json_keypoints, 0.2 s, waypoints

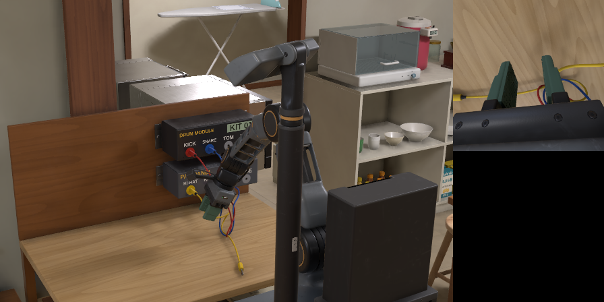R 542 38 116, 28 34 -90, 95 -23 21, 34. Base. Camera -1196 964 987, 82 -47 -33, -49 -87 0
{"arm": {"points": [508.6, -3.8, 223.9, 516.0, 43.7, 110.7, 567.6, 31.4, 121.8]}, "base": [0.0, 0.0, 0.000]}

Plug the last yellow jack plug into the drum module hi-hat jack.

{"arm": {"points": [494.4, -18.0, 212.5, 479.5, 28.5, 99.6, 532.7, 33.7, 107.7]}}
